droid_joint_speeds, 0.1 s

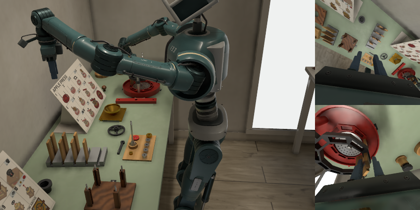R joints 85 61 -117 54 -92 67 -75, 458 -624 140, -9 -30 -95, 96 -29 0, 27. L joints 115 28 -95 59 -75 107 52, 559 221 495, 1 0 -100, 34 -94 0, 34. Torso joints 494. Base. Camera 28 1239 973, 12 -85 -51, -99 -12 -4

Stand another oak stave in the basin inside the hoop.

[-0.02, -0.02, 0.00, -0.03, 0.01, -0.01, -0.01, 0.69, 0.00, -0.01, 0.00, -0.01, 0.00, 0.00, -0.01, 0.69, 0.000, 0.000, 0.000, 0.00]
